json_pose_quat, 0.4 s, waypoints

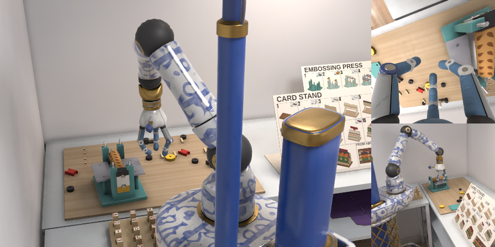R 469 -119 153, -5 1 -100, 98 18 -5, 37, tips 0 -37 147, 18 11 147, -18 10 147. Base. Camera -630 857 935, 63 -65 -43, -72 -70 -1
{"arm": {"position": [0.469, -0.119, 0.153], "rotation": [0.021, -0.639, -0.769, 0.014], "gripper": 0.037, "thumb": [0.000, -0.037, 0.147], "index": [0.018, 0.011, 0.147], "middle": [-0.018, 0.010, 0.147]}, "base": [0.000, 0.000, 0.000]}

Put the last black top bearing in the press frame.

{"arm": {"position": [0.452, -0.212, 0.126], "rotation": [0.008, -0.430, -0.903, 0.011], "thumb": [0.000, -0.038, 0.147]}}
